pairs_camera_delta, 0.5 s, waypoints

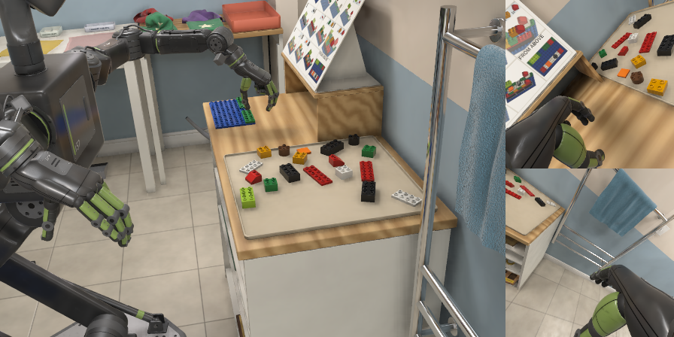R -243 93 793, 6 88 47, 100 -5 -4, 96, tips 15 -12 123, 21 106 124, 4 106 125, -13 107 122, -28 104 102. L 17 -188 1621, 6 88 47, -98 -3 18, 49, tips 15 -14 125, 23 -77 126, 6 -79 125, -10 -40 66, -21 -39 60. Base. Camera 679, -6 -88 -47

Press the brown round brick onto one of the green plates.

R: position x=+1 y=+1 z=+0 rotation rx=+0.0 ry=+0.0 rz=+0.0 | L: position x=+53 y=+75 z=-129 rotation rx=+1.8 ry=+29.5 rz=+15.6 grip=-3 thumb thumb_x=+0 thumb_y=-2 thumb_z=+0 index index_x=+0 index_y=+1 index_z=+0 middle middle_x=+0 middle_y=+2 middle_z=+0 ring ring_x=-1 ring_y=+0 ring_z=+0 little little_x=+0 little_y=+0 little_z=+0 | base forward=+0 left=+0 turn_left=+0.0
